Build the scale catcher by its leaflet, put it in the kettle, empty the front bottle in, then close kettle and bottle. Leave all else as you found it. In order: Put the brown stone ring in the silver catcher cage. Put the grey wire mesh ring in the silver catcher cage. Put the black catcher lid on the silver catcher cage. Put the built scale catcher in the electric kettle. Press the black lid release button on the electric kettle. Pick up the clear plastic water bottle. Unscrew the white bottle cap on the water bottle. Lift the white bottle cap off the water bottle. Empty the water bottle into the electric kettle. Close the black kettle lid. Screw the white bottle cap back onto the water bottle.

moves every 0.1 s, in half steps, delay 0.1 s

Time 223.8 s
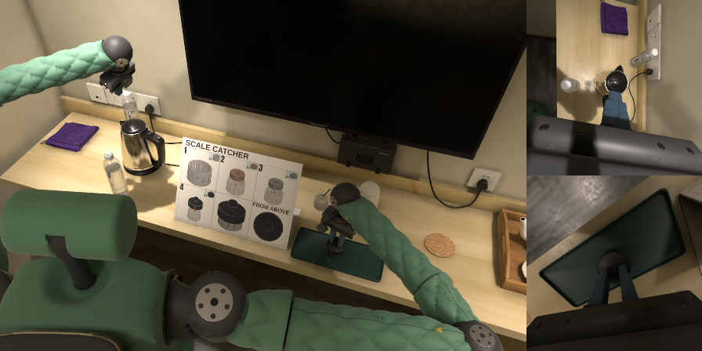C545 R560789459500600501428500570018e609726342 L381707550472589536551482584000e285674472

R499508497500620500500
R497508497500620500500
R497508497500616500500e501500511
R499508497500618500500
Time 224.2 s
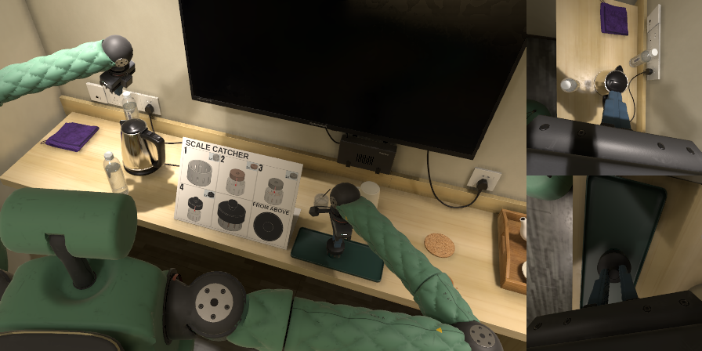C545 R560789459501600500503500600018e609726342 L381706550472589536551482584000e285674472

R499508497499616502500
R499508497502592501500
R499506497500564500500e502502507
R499502497500534500500
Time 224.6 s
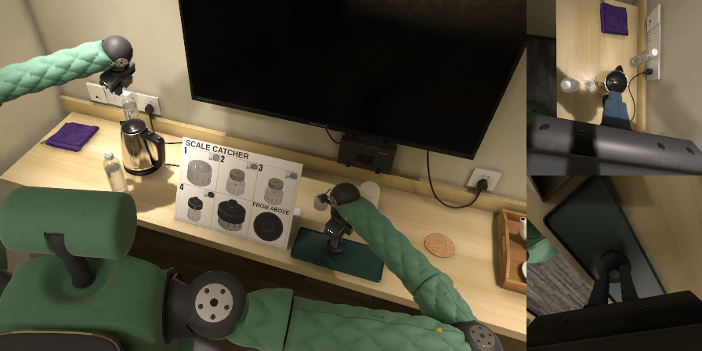C545 R560789459501600500567499574018e609726342 L381706550472589536551482584000e285673472

R499498497500514500510
R499496497
hold
hold
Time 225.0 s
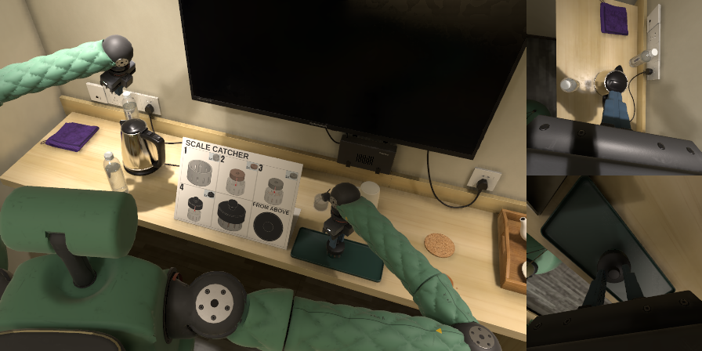C545 R560789459500600500574500567028e609727342 L381707550472589536551482584000e285673472

R496496499500496500500
R498496499500476500500
R498498499500452500500
R499498497500422500500
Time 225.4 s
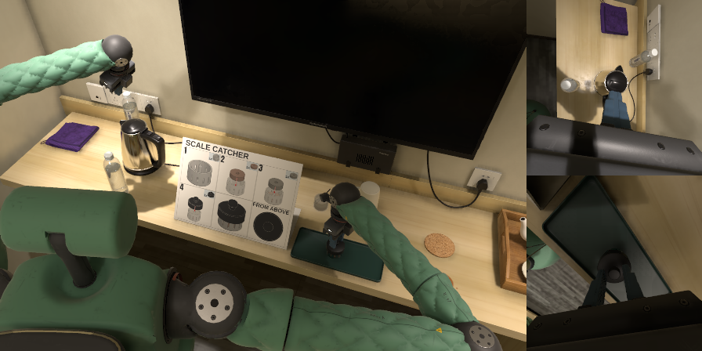C545 R560789459500600500566500575028e609727342 L381706550472589536551482584000e284673472

R499496497500400500500e503494509
R499496497500386500500
R498496499500384500500e503498511
R498494499500384500500
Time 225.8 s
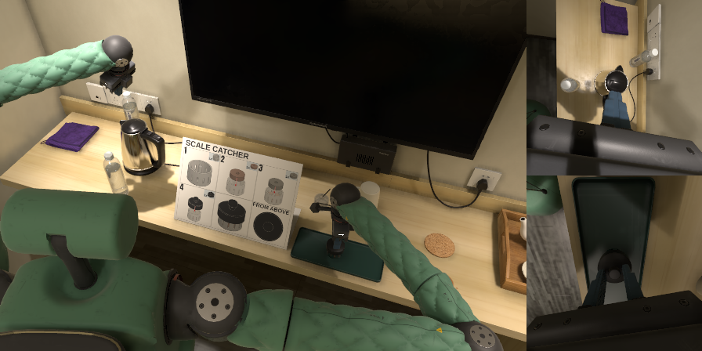C545 R560789459500600500501500600028e609726342 L381706550472589536551482584000e284674472

R499496497500384500500e501498509
R499498497500384500500
R498498499502382501500
R499498497500382500500e502492513
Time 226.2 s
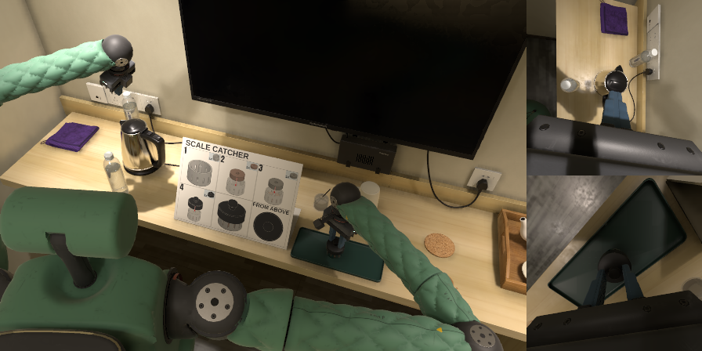C545 R560789459500600500428500569028e609726342 L381706550472589536551482584000e284674472

R497496497500382500500
R498496499500384500500e503496511
R498496499500386500500
R499496497500384500500e501500511
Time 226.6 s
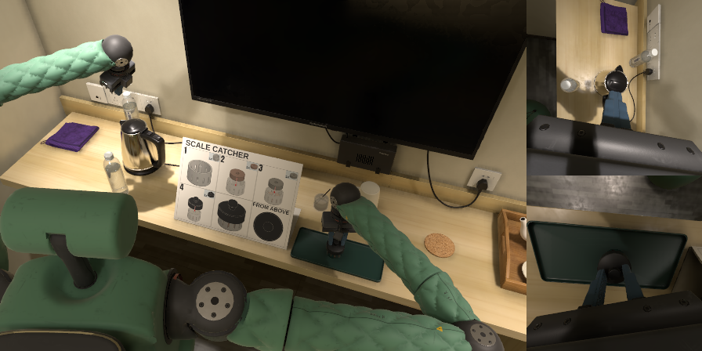C545 R560789459500600500400500493028e609725342 L381706550472589536551482584000e284674472

R497498497500382500500
R498496499500384500500
R499498497500384500500e502494513
R499496497500384500500
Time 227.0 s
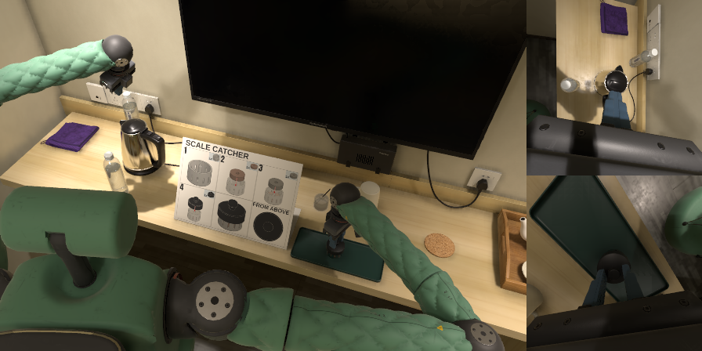C545 R560789459500600500438500422028e609725343 L381706550472589536551482584000e284673472

R499496497500384500500
R498496499500386500500e502494513
R498498499500384500500
R498496499500384500500e502498515
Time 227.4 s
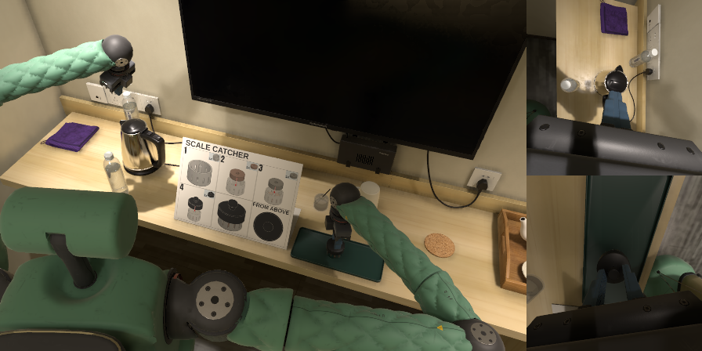C545 R560789459500600500515500401028e609724343 L381706550472589536551482584000e284674472

R499496497498384499500
R499496497500384500500
R499496497500382500500e501496511
R499498497500384500500
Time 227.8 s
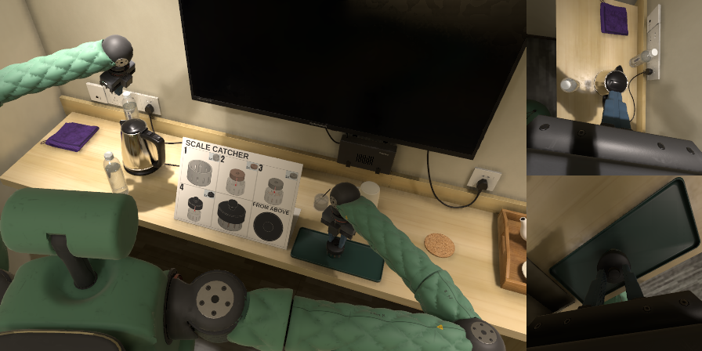C545 R560789459500600500583500444028e609724343 L381706550472589536551482584000e285674472

R498496499500386500500e502496513
R499498497500412500500
R499496497500438500500
R499496497500468500500
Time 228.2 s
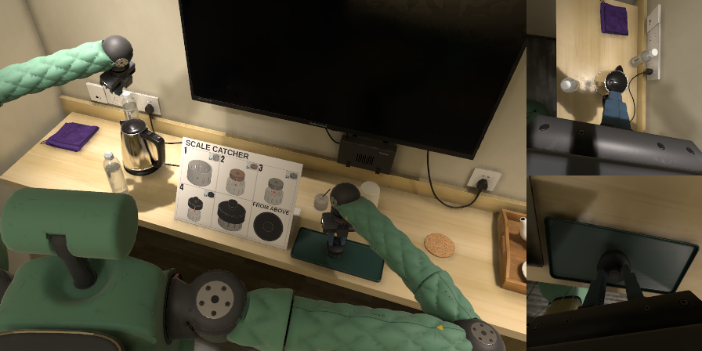C545 R560789459500600500599500512028e609724342 L381707550472589536551482584000e284674472

hold
hold
R498496499500500500472
hold
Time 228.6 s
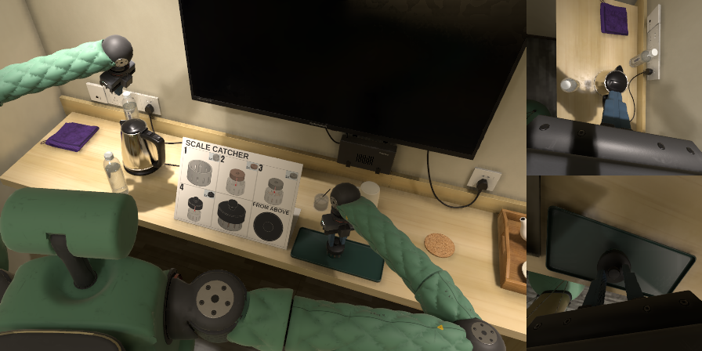C545 R560789459500600500598500520028e609723342 L381706550472589536551482584000e284674472

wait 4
R499502497
R499506497500504500500
R499508497500524500500e500504513
R499508497500548500500e500506513
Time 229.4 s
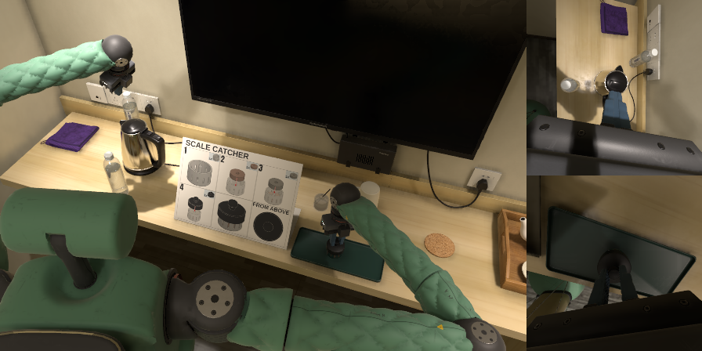C545 R560789459500600500598500520018e609723343 L381706550472589536551482584000e284674472

R499508497500580500500e502498515
R499508497500602500500e502496515
R499508497500614500500e502498515
R499508497500618500500e500502513
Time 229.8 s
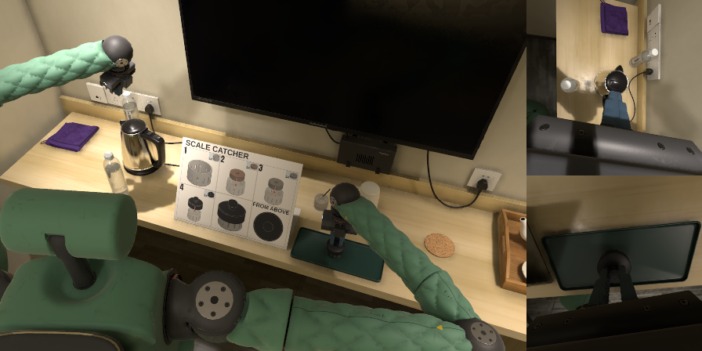C545 R560789459500600500595500470017e609724343 L381707550472589536551482584000e285674472

R499508497500618500500
R499508497500618500500
R499508497500616500500e502496513
R499508497500618500500e501504509
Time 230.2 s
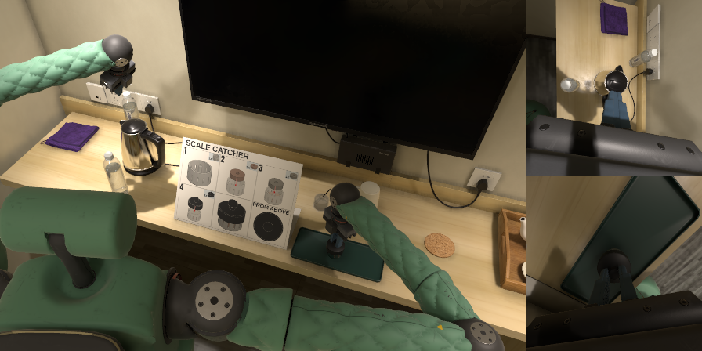C545 R560789459500600500543500410017e609724343 L381706550472589536551482584000e285674472

R499508497500618500500e501504511
R499508496500620500500e501496509
R499508496500618500500e501496509
R499508496500618500500e501496509
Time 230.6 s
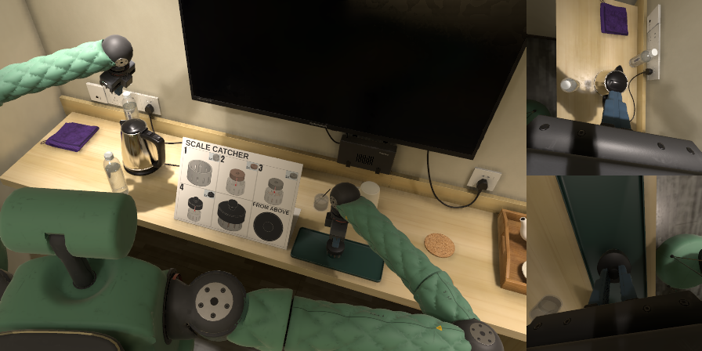C545 R560789459500600500462500407017e609725343 L381706550472589536551482584000e285674472

R499508497500620500500e501500511
R499508496500616500500e501500511
R499508496500618500500e501500511
R499508496500616500500e501500511
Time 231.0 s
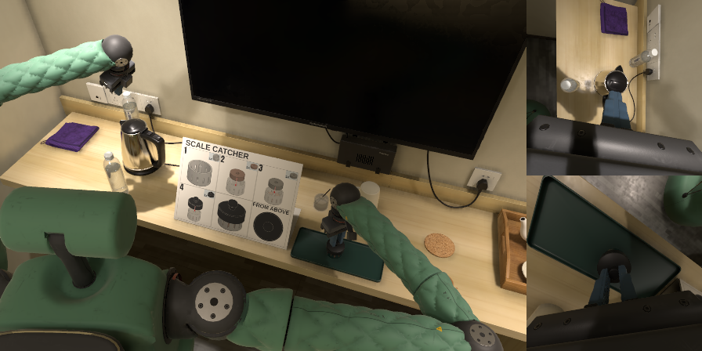C545 R560789459500600500406500465017e609725342 L381706550472589536551482584000e285674472

R499508497498616499500e503498511
R499508496500616500500
R499508496500618500500
R499508496500618500500e501498511
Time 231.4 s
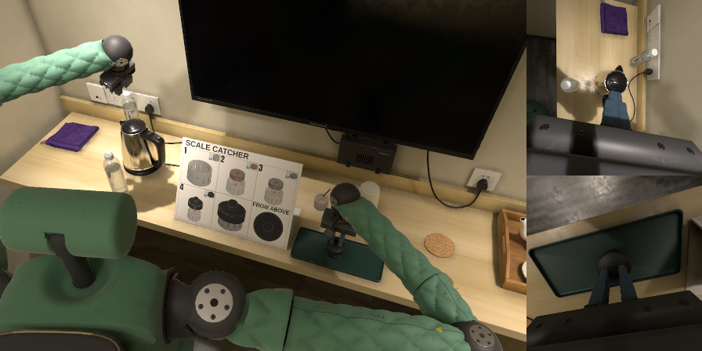C545 R560789459500600500411500545017e609726342 L381706550472589536551482584000e285673472

R499508497498618499500e504496514
R497508497500618500500e502498513
R497508497500620500500e502496513
R499508497500618500500e501500509
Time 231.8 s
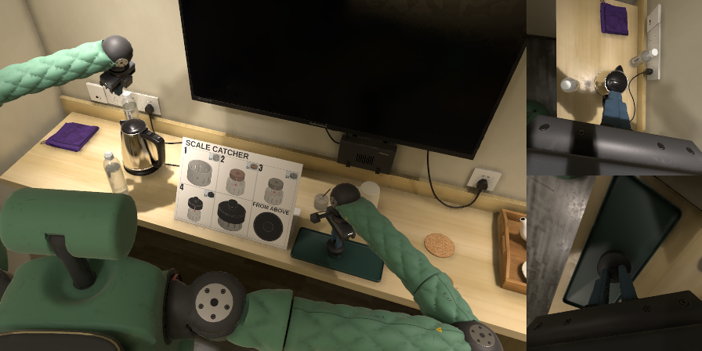C545 R560790459500600500473500596017e609726342 L381707550472589536551482584000e285674472

R499508497500616500500
R499508497500612500500
R499508497500594500500
R499506497500564500500e503498509
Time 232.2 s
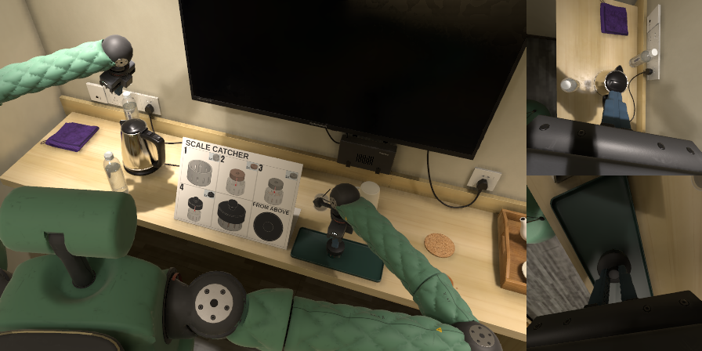C545 R560790459501600500552500586017e609726343 L381706550472589536551482584000e285673472

R499502497500534500500
R499498497500512500510
hold
hold
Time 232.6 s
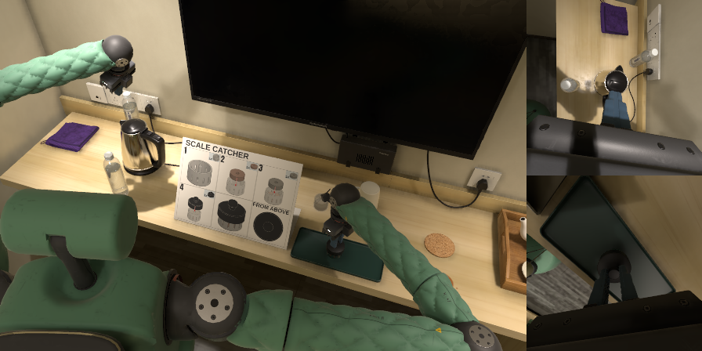C545 R560790459500600500574500567020e609727343 L381706550472589536551482584000e285674472

R497494497
R497494497500496500500
R498496499500478500500
R498498499500454500500
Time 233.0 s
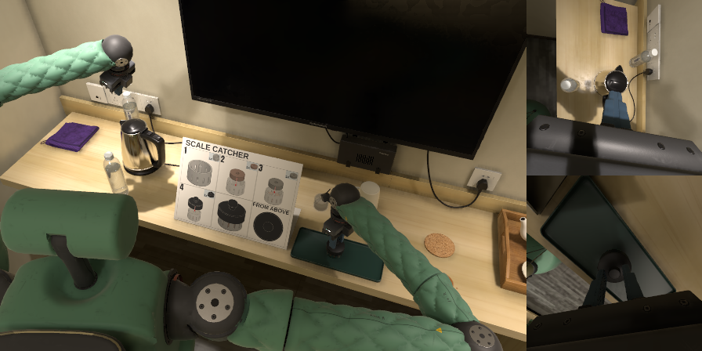C545 R560790459500600500574500568028e609727342 L381706550472589536551482584000e284674472

R498498499500432500500e502500507
R499496497500418500500
R499496497502412501500
R499500497500414500500
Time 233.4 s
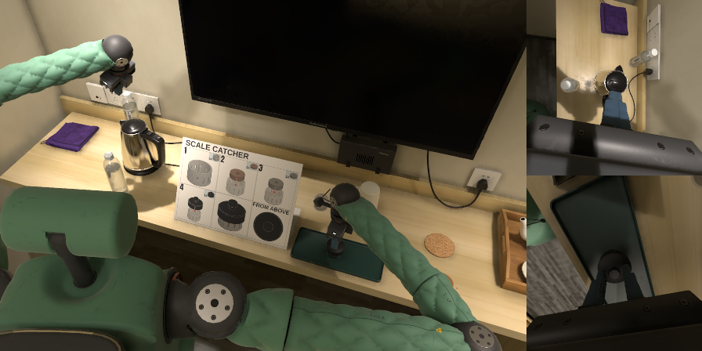C545 R560789459500600500538500592028e609727342 L381706550472589536551482584000e284673472

R498496499500412500500e503498509
R498496499500410500500
R499498497500412500500
R499496497500412500500
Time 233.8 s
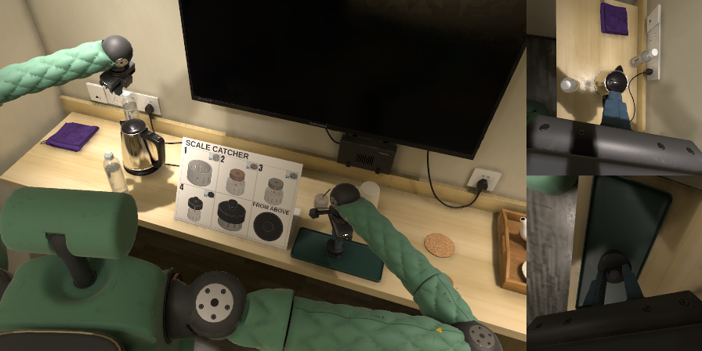C545 R560790459500600500478500597028e609727342 L381707550472589536551482584000e284674472

R499496497500426500500e501500511
R498496499502446501500
R498496499502470501500
hold
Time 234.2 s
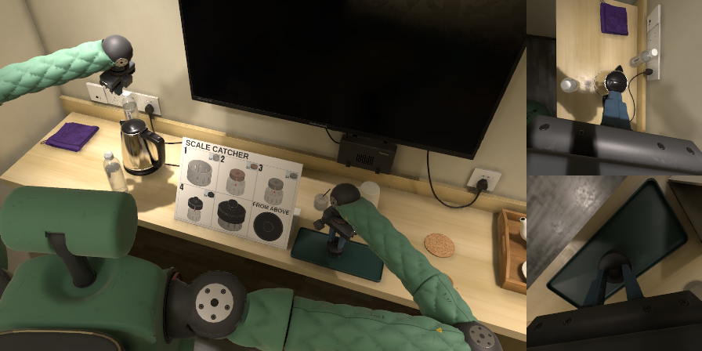C545 R560789459500600500432500573028e609727342 L381706550472589536551482584000e284673472

hold
R499496497500500500472
hold
hold
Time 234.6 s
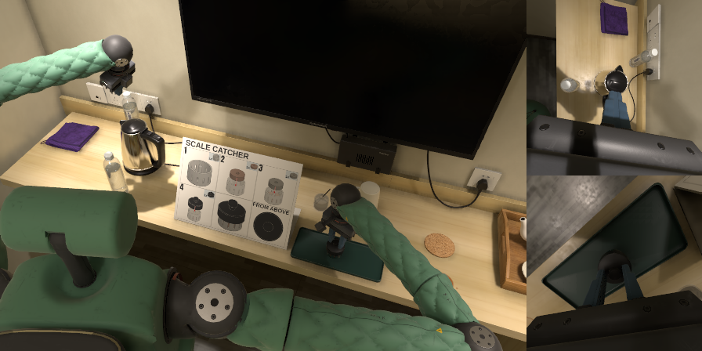C545 R560790459499600500428499569028e609727342 L381706550472589536551482584000e284673472

hold
R498498499
R498510499
R498520499500504500500
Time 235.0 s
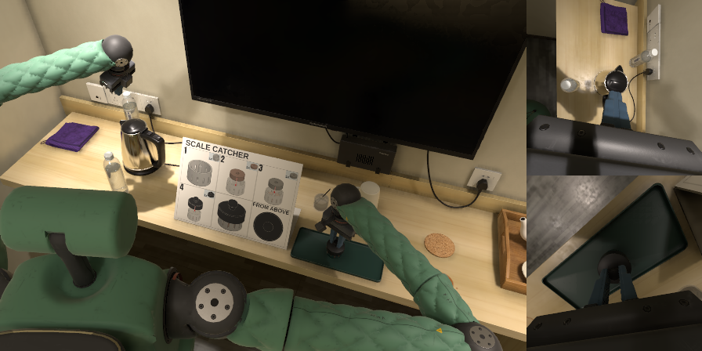C545 R560790459499600500428500569017e609727342 L381706550472589536551482584000e284673472

R499522497500524500500
R499524497500548500500
R499524497500572500500
R499524497500590500500e503500509
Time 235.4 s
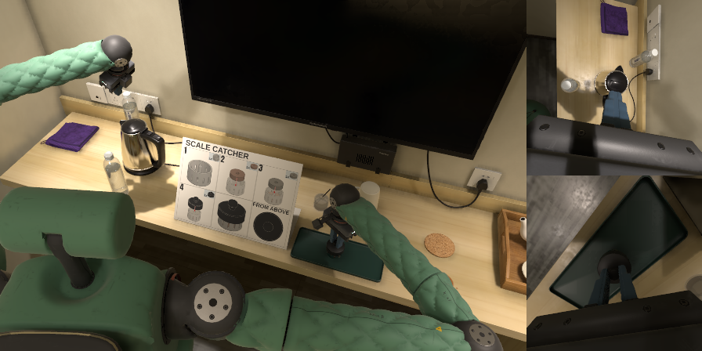C545 R560790459500600500445500583017e609725343 L381706550472589536551482584000e285673473

R499522497500598500500e502506507
R499522497500598500500
R499522497499602502500
R499522496502598501500
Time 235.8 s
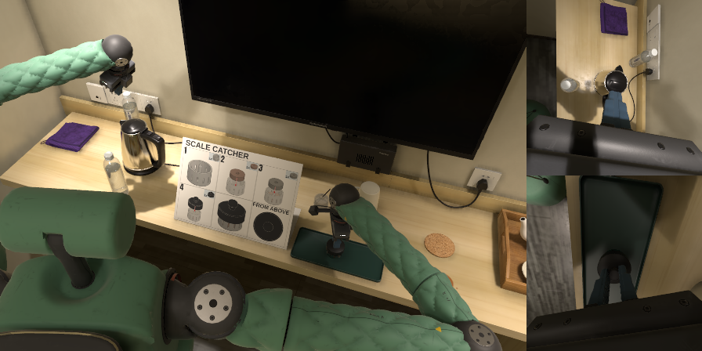C545 R560790459501600500509500600017e609726343 L381706550472589536551482584000e285673473

R499522496500588500500e501504511
R499522496499578502500
R499522496499562502500
R500522494497546501500
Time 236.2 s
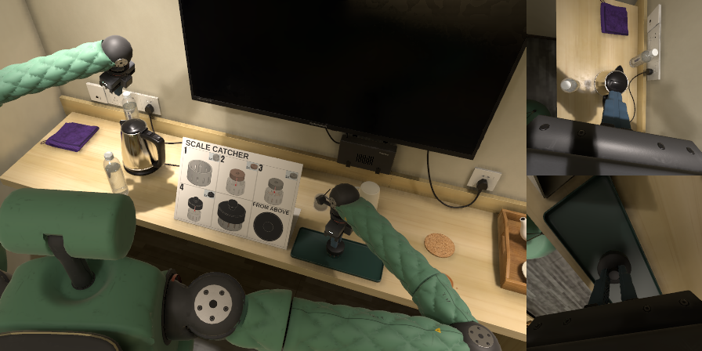C545 R560790459500600501562499578017e609727343 L381707550472589536551482584000e285674473

R500522494498528499500
hold
hold
hold
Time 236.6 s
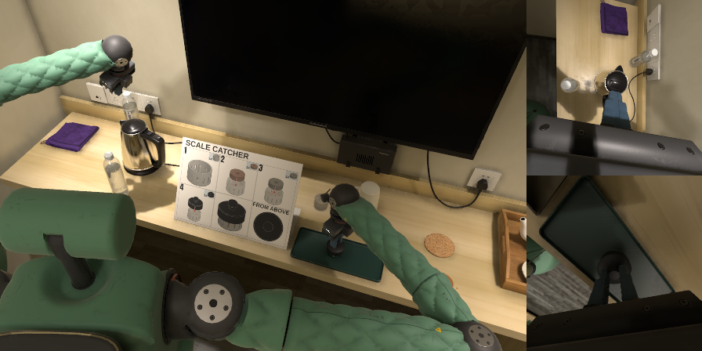C545 R560790459501600501574499568018e609727343 L381706550472589536551482584000e285674473

R499500496 L506514502
R497476495497500501500 L513536506
R485438500500486500500 L521564513
R469404505500468500500e504492528 L524578516e527536527
R447398508500442500500 L526588517e532538531
